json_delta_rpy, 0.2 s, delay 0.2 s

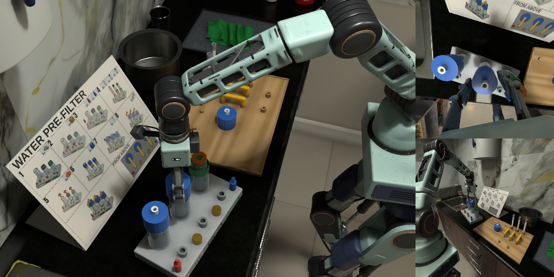R 551 245 162, 0 0 -100, 25 -97 0, 69. Base. Camera 370 883 1082, 11 -65 -75, -98 -17 0

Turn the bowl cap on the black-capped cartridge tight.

{"arm": {"position": {"x": -0.1, "y": 0.5, "z": 0.0}, "rotation": {"roll": 0.0, "pitch": 0.0, "yaw": 23.0}}}
